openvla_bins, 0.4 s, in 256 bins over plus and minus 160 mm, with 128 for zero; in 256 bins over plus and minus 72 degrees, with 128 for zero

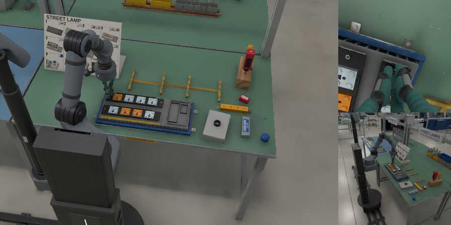R -304 -91 1891, -3 65 76, -79 -48 38, 8. Base. Camera 1453, 3 -65 -76

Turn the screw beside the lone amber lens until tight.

128 128 128 126 186 195 0 128 128 128
